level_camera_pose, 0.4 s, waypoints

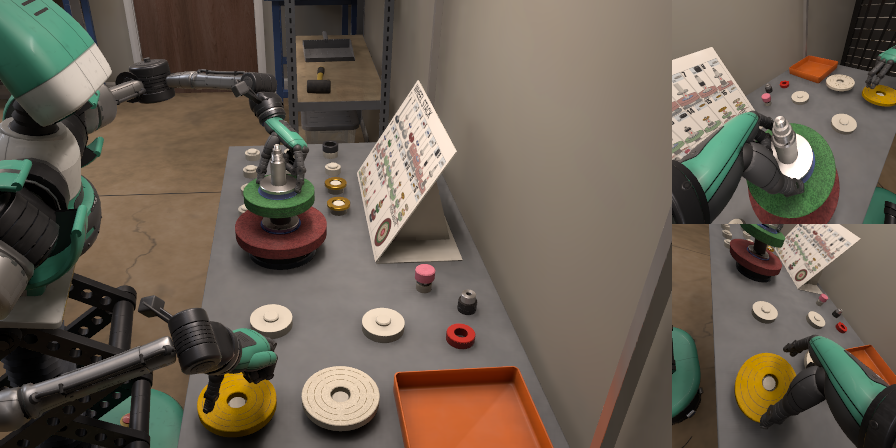R -152 716 683, -14 98 11, 58 0 82, 96, tips 15 -12 123, 23 105 125, 6 106 125, -10 40 66, -21 39 60. L -116 622 1153, -20 88 -44, -91 0 42, 53, tips 15 0 125, 15 -90 126, 7 -45 62, -10 -43 56, -22 -41 51. Base. Camera 1574, 0 53 85, 100 0 0
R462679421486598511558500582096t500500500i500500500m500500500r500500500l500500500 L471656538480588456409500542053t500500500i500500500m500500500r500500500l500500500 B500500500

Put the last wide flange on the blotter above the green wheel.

Rt501500500i500501500 L471655538480588457409500542058t500504500i500494500m500500501
